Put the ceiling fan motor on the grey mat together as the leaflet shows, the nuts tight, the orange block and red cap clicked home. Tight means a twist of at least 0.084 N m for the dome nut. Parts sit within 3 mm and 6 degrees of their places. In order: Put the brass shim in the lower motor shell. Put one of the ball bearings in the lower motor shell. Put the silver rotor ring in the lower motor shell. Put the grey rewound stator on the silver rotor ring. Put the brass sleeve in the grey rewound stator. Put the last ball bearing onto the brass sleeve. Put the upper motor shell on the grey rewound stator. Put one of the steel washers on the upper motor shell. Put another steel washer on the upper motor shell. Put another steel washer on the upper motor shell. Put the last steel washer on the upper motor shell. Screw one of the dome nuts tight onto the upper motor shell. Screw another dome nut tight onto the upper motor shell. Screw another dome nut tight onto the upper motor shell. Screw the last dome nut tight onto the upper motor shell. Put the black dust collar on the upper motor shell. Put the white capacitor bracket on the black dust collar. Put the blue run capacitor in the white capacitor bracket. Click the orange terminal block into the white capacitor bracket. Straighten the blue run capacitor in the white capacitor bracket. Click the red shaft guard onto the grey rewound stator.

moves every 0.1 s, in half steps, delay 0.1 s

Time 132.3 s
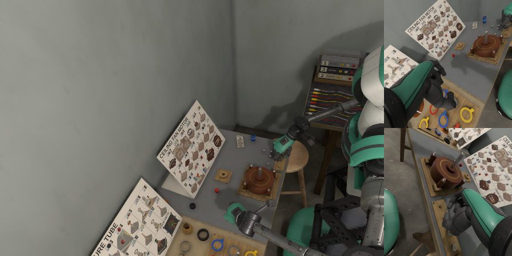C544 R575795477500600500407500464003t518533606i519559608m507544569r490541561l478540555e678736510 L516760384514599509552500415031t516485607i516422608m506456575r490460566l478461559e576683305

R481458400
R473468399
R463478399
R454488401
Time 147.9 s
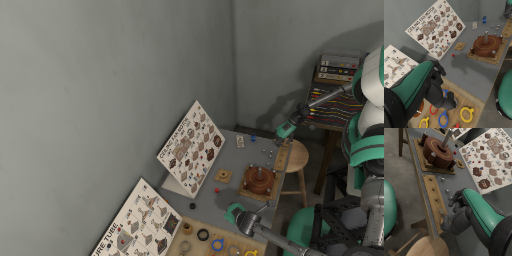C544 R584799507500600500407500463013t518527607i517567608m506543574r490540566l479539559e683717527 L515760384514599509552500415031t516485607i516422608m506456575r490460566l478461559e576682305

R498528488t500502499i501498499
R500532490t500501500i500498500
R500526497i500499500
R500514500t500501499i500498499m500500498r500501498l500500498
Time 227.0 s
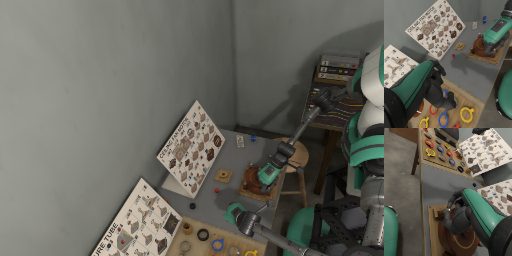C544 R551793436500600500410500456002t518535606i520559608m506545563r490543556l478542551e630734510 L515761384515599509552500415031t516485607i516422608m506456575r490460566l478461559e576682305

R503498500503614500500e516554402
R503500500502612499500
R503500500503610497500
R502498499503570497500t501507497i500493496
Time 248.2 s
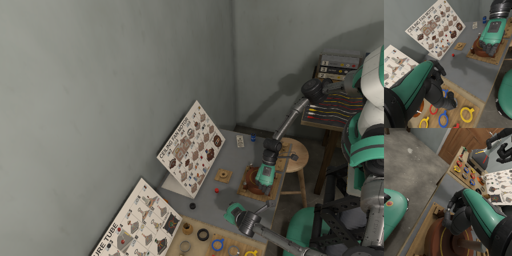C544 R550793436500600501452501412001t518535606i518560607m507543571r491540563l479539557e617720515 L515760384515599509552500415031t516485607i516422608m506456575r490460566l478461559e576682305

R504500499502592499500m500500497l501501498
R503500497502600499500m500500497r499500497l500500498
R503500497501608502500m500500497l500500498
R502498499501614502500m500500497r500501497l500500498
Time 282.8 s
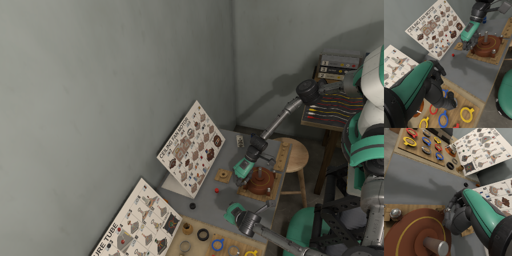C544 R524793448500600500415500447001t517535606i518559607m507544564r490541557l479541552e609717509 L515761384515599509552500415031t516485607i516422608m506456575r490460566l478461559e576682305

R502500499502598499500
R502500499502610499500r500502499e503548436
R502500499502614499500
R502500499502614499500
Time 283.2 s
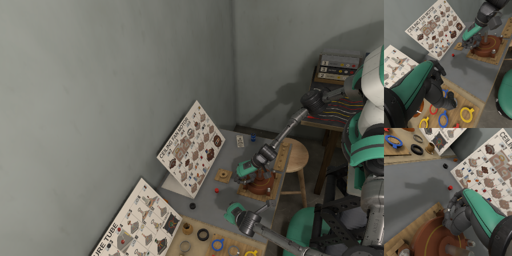C544 R525793448500600500401500513002t517535606i518559608m507545563r490542556l478541551e613728501 L516760384514599509552500415031t516485607i516422608m506456575r490460566l478461559e576682305

R502498499502610499500i502489494e470514399
R502498499502556499500t501506497i501495498
R498498501502476499500t501500500i500501500
R498500501500418497500t500499500
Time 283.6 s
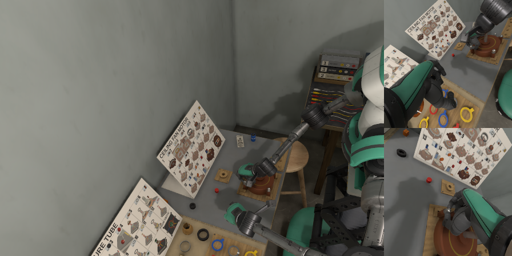C544 R526792448499600500430499572002t517535606i518559608m507545563r490543556l478541551e609732485 L515761384515599509552500415031t516485607i516422608m506456575r490460566l478461559e576682305

R498500501500394497500t500498500i500502500
R498500501499388498500e512464585
R498500501499386498500
R498500501499396498500
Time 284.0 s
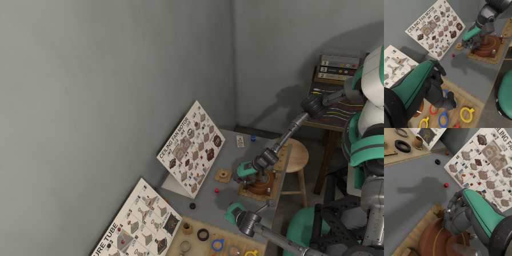C544 R525792447500600501401500511005t518532607i518561608m507545563r490543556l478541551e612728501 L516760384514599509552500415031t516485607i516422608m506456575r490460566l478461559e576682305

R498498501497414500500
R498498501497424500500
R497500503498428501500t500501500i500501500m500500501r500499501l500500501
R495498504498430501500m500499503r500499502
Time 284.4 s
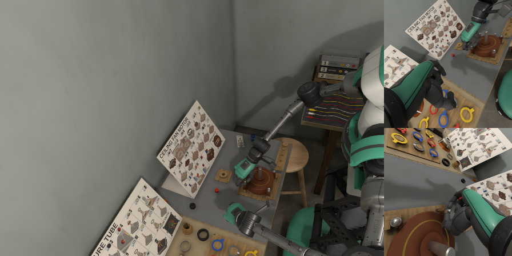C544 R525793447500600501419501441006t517532607i518561608m507545563r490543556l478541551e607716509 L515761384514599509552500415031t516485607i516422608m506456575r490460566l478461559e576682305

R497498503500432500500l500499501
R499498498499434498500i500496500m499499510r500498509l501498508
R500500497497442500500i500495500
R500498497497458500500i500499499
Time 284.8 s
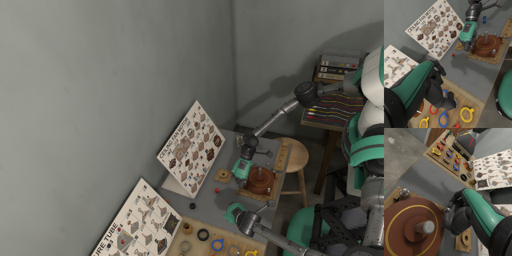C544 R524793447500600501452501412004t517533607i518561608m506543568r490541560l478540554e604716504 L515760384514599509552500415031t516485607i516422608m506456575r490460566l478461559e576682305

R502500499500496500500t501506497i501496497m500501501r500500501l500500501
R501500502500534500500t501510495i502492495m500500497r500500497l500500497e513492528
R503500503500556500500t501511494i502491495l501500497
R501498502500564500500t501511495m500500497r500500497e517490537
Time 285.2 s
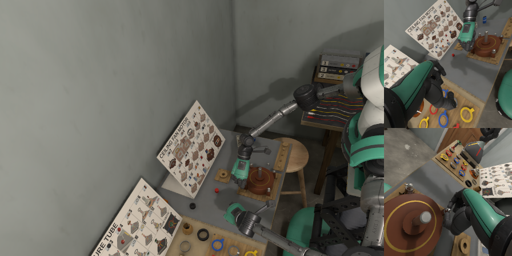C544 R524793447500600500452500412002t518535606i519559607m506543571r490540564l479539558e605716505 L515760384515599509552500415031t516485607i516422608m506456575r490460566l478461559e576682306

R503498500500566500500i501490494m500500497r500500497l501501498
R504498499500566500500m501500497l500500498
R503498497500566500500t501511494i502488494m500500497r500500497l500500498
R503498497500568500500m500500497l500500498
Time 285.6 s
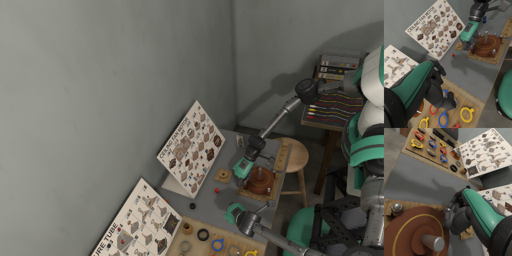C544 R525793448500600500420501440001t517535606i518559607m506543568r490540561l479540555e607715509 L515761384515599509552500415031t516485607i516422608m506456575r490460566l478461559e576682305

R503498497502584499500m500500497r500501497l500501498
R503500497503602500500
R502498499503612500500m500501498l500501498e501550435
R502498499503614500500r499501499
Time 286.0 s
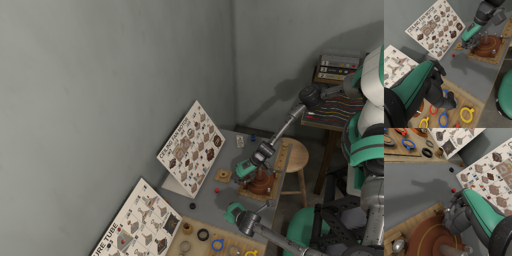C544 R525793448501600500400501497001t517535606i518559608m506543565r490541558l479540553e611724505 L515760384515599509552500415031t516485607i516422608m506456575r490460566l478461559e576682305

R502498499503610500500
R502498499503602500500t501510495i502490494m500501499r500501499l500501499e474514403
R499498498502540499500t501504498i501496498l500501500
R497498500500462500500t500499500i500501500m500499500r500499500l500500501
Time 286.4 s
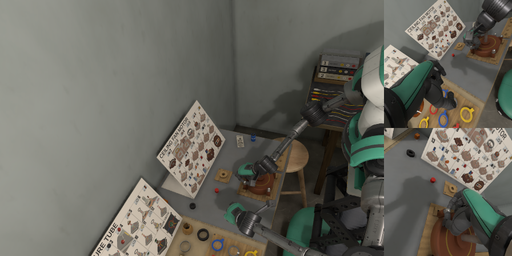C544 R526793448500600500428500569002t517535606i518558608m506544563r490542557l478541551e608731487 L516760384514599509552500415031t516485607i516422608m506456575r490460566l478461559e576682305

R497498500500412500500m500499501r500499501l500499501
R498498501500394500500t500498500i500502500e519472590
R498498501498388501500t500499500
R498500501497386500500
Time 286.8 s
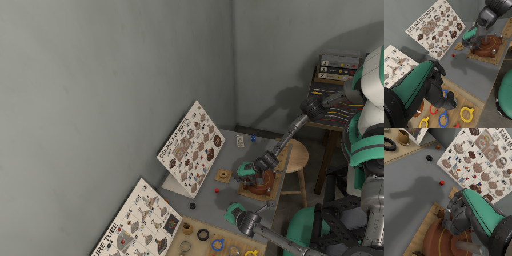C544 R525793448500600501404500528004t518533607i518560608m506544564r490541557l478541552e611728499 L516760384514599509552500415031t516485607i516422608m506456575r490460566l478461559e576682305

R497498500497400500500
R497496500498418501500t500501500e477448529
R497498500498426501500i500501500m500500504r500500503l501499502
R495498504498430501500m500500506r500500504l501499504
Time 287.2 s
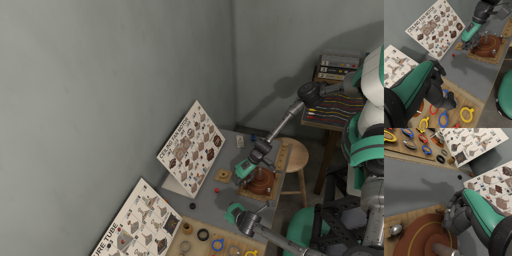C544 R525793447501600501410501456005t518532607i518561608m506544564r490541557l478541552e609718509 L515761384515599509552500415031t516485607i516422608m506456575r490460566l478461559e576682305

R495498504498434501500t500499500m500500506r500499503
R496498501498434501500r500500502
R499498498498436501500i500496500m500500505r500499505l500499504
R500498497500442500500i500495500
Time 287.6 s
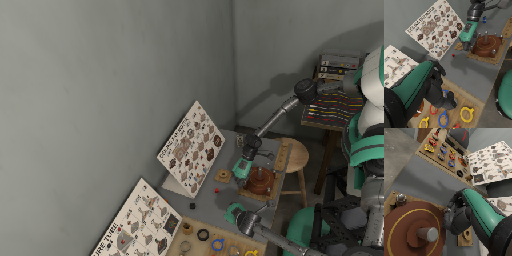C544 R524793448500600501442501419006t518532607i518562608m506544570r490541561l479540556e604714507 L515760384514599509552500415031t516485607i516422608m506456575r490460566l478461559e576682305

R500500497500458500500i500497500
R502500499500496500500t500504498i500497497
R501500502500534500500t501509496i502494495m500500497r500501498l501501498
R501498504500556500500t501513494i502490494r500500497
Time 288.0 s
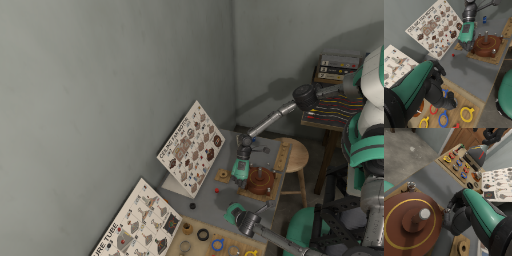C544 R524793447500600501465501406004t517532606i518559608m506543574r490540566l478539559e602716501 L515761384515599509552500415031t516485607i516422608m506456575r490460566l478461559e576682305

R503498503500564500500m500500497r500500497l501501497
R503498500500568500500i502489494m500500497r500500497e520498528
R504498499500570500500m500500497r500500497l500500498e531526513
R504498499500572500500m500500497r500500497l500500498
